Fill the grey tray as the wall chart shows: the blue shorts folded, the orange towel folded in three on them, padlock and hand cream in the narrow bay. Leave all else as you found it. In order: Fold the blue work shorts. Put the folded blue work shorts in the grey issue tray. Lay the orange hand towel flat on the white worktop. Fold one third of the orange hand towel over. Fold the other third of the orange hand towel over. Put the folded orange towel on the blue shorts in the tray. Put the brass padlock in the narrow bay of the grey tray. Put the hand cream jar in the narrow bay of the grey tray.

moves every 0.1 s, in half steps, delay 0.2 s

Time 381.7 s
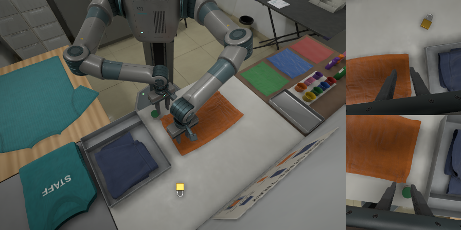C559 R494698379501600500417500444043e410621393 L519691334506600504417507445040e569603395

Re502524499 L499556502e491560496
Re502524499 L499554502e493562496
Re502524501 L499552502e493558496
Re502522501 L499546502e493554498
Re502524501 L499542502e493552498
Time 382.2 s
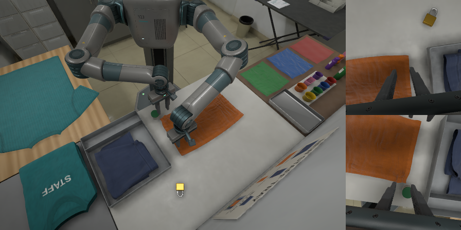C559 R494699379500600500417500444043e410625393 L519703334506600504417507445040e569614395

R499500502e502524501 L499538502e493552498
Re502524501 L499534502e493548498
Re502520501 L499530502e493542498
Re502516501 L499526502e493534498
L499520502e493528498
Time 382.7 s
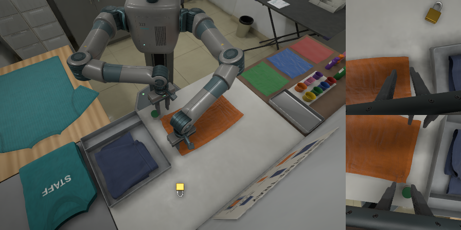C559 R493699379500600500417500444043e409630393 L519712334506600504417507445040e569624395

L499514502
hold
hold
hold
hold
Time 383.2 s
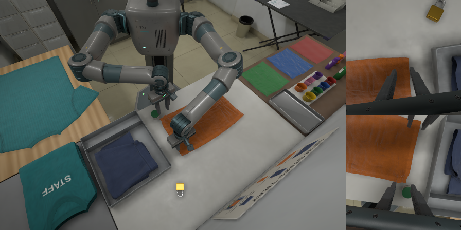C559 R494698379500600500417500444043e409631393 L519716334506600504417507445040e569628395

R497500503 L497500503
R493500504 L493500504 B500501501
R486500504500502500500 L486498504 B501503502
R481500505 L480498503500502500500 B501505503
R476500504 L474498503 B502507504
R471500506501502502500 L468500503 B502508505
R467498507 L460498505500502500500 B502509506
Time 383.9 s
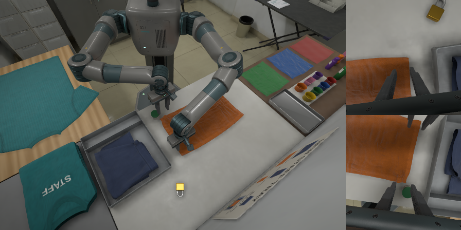C559 R493699379501600500417500445043e409631393 L519716334506600504417507445040e569629394

R460498507500504500500 L454498504500504500500 B502510507
R455498508500504500500 L448498506 B503512508
R448498508500504500500 L443498505500504500500 B503513508
R446498508500504500500 L439500504500504500500 B503514509
R442498509500506500500 L435498505500506500500 B503515510
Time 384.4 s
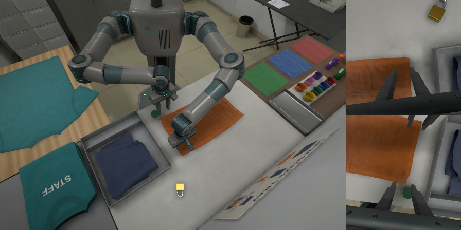C559 R494699379500600500417500444043e410631391 L520716334506600504417507444040e571629394

R439498511 L431496506 B504515510
R436498509500506500500 L431498506498506501500 B504516510
R434498510 L425498506 B504517511
R433498512500506500500 L425498506500506500500 B504517511
R435498512501506502500 L425496506500506500500 B504517511
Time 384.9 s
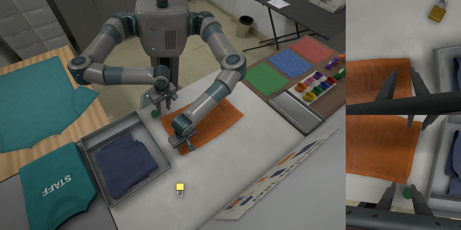C559 R495699379500600499417500444043e410632388 L520716334506600504417507444040e573630392

R433498512501506502500 L423498507500506500500 B504517511
R432500510501506502500 L423498507500506500500 B504517511
R435498512500506500500 L425500506500506500500 B504517511
R434500510 L427498507 B504517511
R437498511500504500500e438502523 L429498507498506501500 B504516511
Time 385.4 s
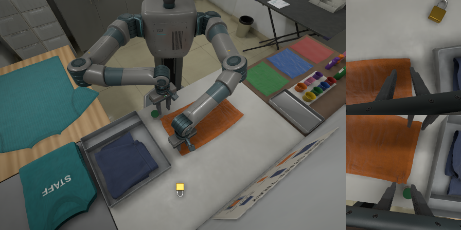C559 R495699379500600499417500444043e411632387 L520716333506600504417507444040e574631392

R441498510500504500500e444498524 L433498506e437504497 B503515510
R442498509501506502500 L435498505498506501500 B503514509
R447498510 L439498504 B503513509
R451498509501504502500 L443498505500504500500 B503512508
R457500508500504500500 L450500505 B503511507
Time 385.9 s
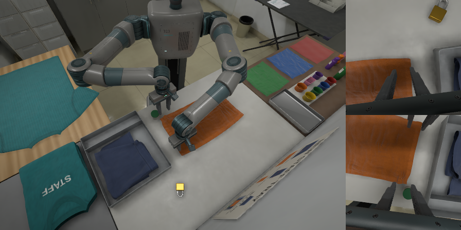C559 R495699379500600499417500444043e410632387 L521716334506600504417507444040e574632392

R460498507 L456498506501504502500 B503510506
R466498505500504500500 L462496504 B502509506
R472498505 L468498505 B501508505
R477498506 L474498505500502500500 B501506504
R483498505 L483498505 B501504503
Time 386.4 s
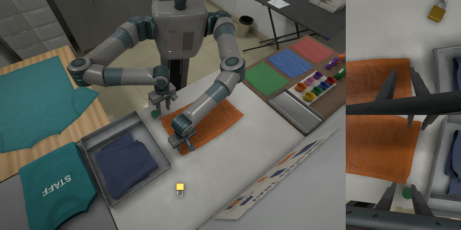C559 R494699379500600500417500444043e410633388 L520716333506600504417507445040e573633393

R488498503 L488498503
L494498502
hold
hold
hold
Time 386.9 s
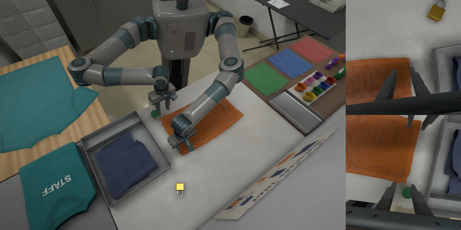C559 R494699379500600500417500444043e410633389 L519716334506600504417507445040e572634393

hold
hold
R501500502500500500508 L501498504500500500512
R499506498 L501498502
R498516492501500498500 L498498501
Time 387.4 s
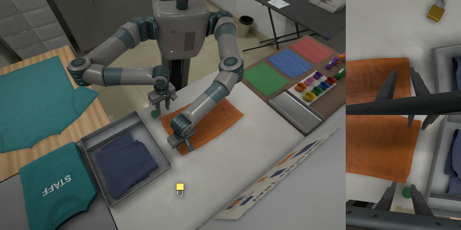C559 R494699379500600500417500444044e410633388 L519716334506600504417507445041e572634393

R496530486 L495500497
R495544483503500495500 L490504494
R495556481503500495500 L488508493
R494564479503500495500 L488512495498500501500
R495568483505502495500 L490516494
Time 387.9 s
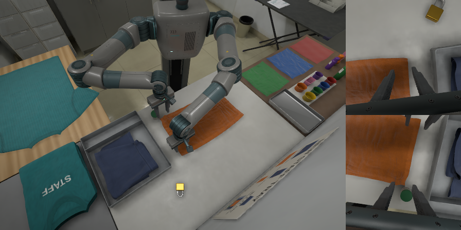C559 R493704376502600501417502444051e408636389 L518717333506600505417507445052e570635394

R498570484503502495500 L493520496
R499566490503500495500 L495524497
R500562492 L496528499
R501550498 L498528501
R502538499e504518499 L501522502
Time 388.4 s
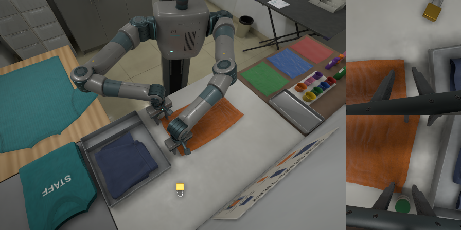C559 R492718373505600504417507445051e406646390 L516721331506600504417507445052e566638394

R502522501 L501512502
hold
hold
hold
L503500503
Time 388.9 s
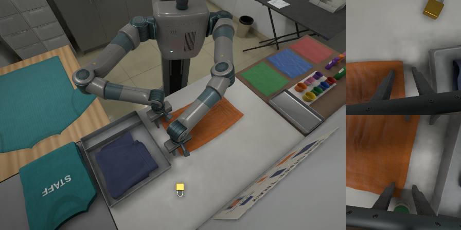C559 R492725372506600504417507444051e406650390 L515725331506600504417507445052e564642394

hold
R505498503 L503498503
hold
hold
hold
hold
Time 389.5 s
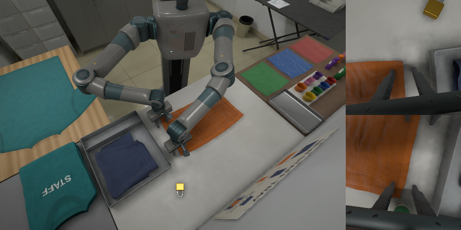C559 R492725372506600504417507445051e406650390 L515725331506600504417507445052e564642394

R502500501 L501500504
R502502501 L503502503
R502504501 L503504503
R501506502 L503506503
R501506504 L503506503
R501506504 L501506504
R503504503 L501506504
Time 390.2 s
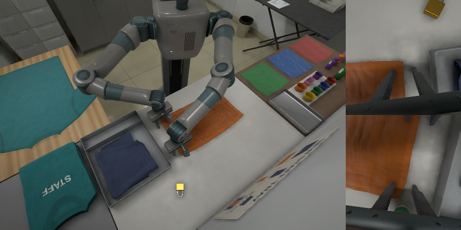C559 R492726372506600504417507444051e407650390 L516726331506600504417507445052e565642394

R502506501 L503506503
R502506501 L503506503
R502506501 L503508503
R502506501 L503506503
hold
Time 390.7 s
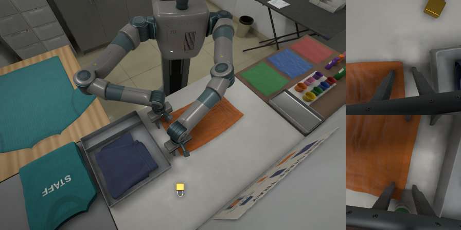C559 R492727372506600504417507445051e407651390 L515727331506600504417507445052e564643394

hold
L503504503
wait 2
R503504503499500498491 L504504505502500499491
R505504505 L506504507
R508504506500500500491 L510504508500500500491
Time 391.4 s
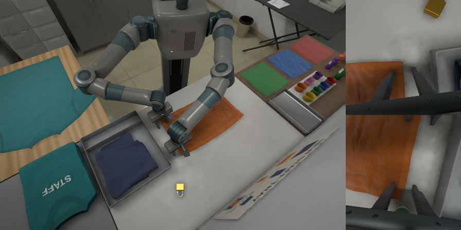C559 R492727372505600504417506445047e407651390 L515727331505600503417506445052e565643394

R511502509 L513504511499500498491
R513502511500500500491 L516502512499500498491
R514502513 L516502512500500500491
R513504511500500500491 L514502513500500500491
R513504511 L513504511501500502491
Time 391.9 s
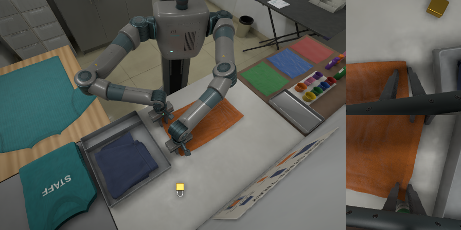C559 R494727373506600504417507445024e408651389 L517727332506600503417507445025e567642393

R513504509500500500493 L513504511500500500491
R511504509 L513504509
R508504508500500500497 L510504508500500500495
hold
R504504505501500502497 L505504503500500500497
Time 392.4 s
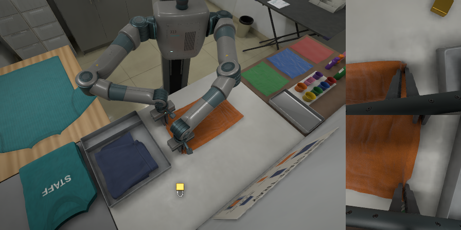C559 R496727375506600503417507445004e409651388 L519727334506600503417507445005e571641393

hold
hold
hold
R504496505 L505494503501500502500
R504484507 L507482504
R508468508499500502500 L510466508499500504500
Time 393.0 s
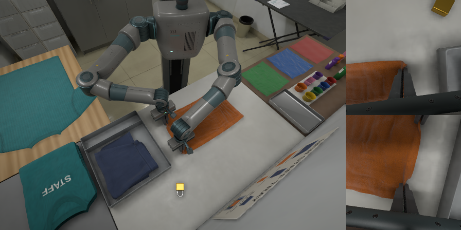C559 R497727375506600504417507445004e410651388 L519727334506600503417507445004e572641393

R511452509497500505500 L515452508497500505500
R518440514496500507500 L520440513495500505500
R524436518496500507500 L528436517496500507500
R531438521494500510500 L533436522494500508500
R535440523494500510500 L540440524494500510500
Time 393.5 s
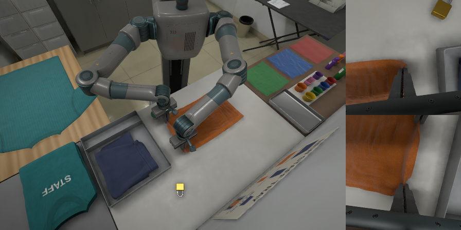C559 R498721376504600502417505445004e412648387 L521721335504600503417505445004e578636393

R542446526494500510500 L547446529494500510500
R545452529494500510500 L552450529494500510500
R548458532494500510500 L555458533494500510500
R551464534494500510500e575464478 L555462535494500510500
R553470533494500510500 L558468536494500510500
